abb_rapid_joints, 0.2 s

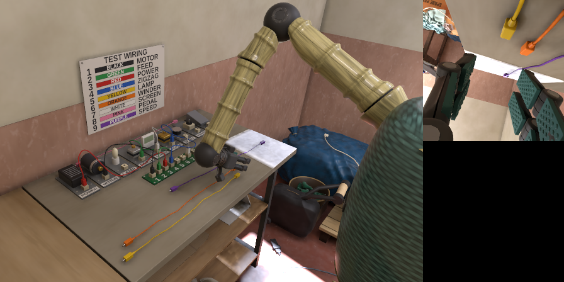R joints 120 13 27 114 -76 -91 -2, 591 -281 76, -20 -84 -50, 97 -23 0, 52. Torso joints 680. Base. Camera 239 750 773, 36 -79 -50, -89 -46 7
MoveAbsJ [120.2,13.4,27.2,113.8,-75.6,-91.4,-2.0], vmax, fine, tool0;
g_MoveTo 51.9;
Set_torso [680.4];
Set_base [0.0,0.0,0.0];

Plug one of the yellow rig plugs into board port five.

MoveAbsJ [118.7,12.8,26.7,113.1,-76.1,-90.5,-1.4], vmax, fine, tool0;
g_MoveTo 24.0;
Set_base [-0.2,0.0,0.0];
